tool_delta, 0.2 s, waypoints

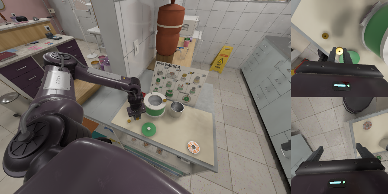R 517 352 62, 0 100 0, -83 0 55, 110. L -58 608 351, 0 100 0, 94 0 34, 22. Base. Head 34 48. Camera 689, 0 74 67, 100 0 0

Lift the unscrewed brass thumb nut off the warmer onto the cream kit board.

R500500501500500500500 L498493532499500519493 B500500500
